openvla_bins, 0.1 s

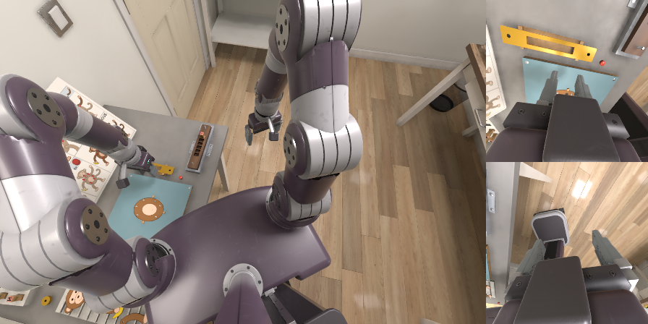R 69 -95 743, 0 42 91, 92 -36 17, 94. L -337 34 728, 1 41 91, 99 15 -8, 36. Base. Camera 760, 0 -42 -91

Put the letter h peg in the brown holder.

128 128 128 128 128 128 255 115 140 123 128 128 127 97 128 128 128
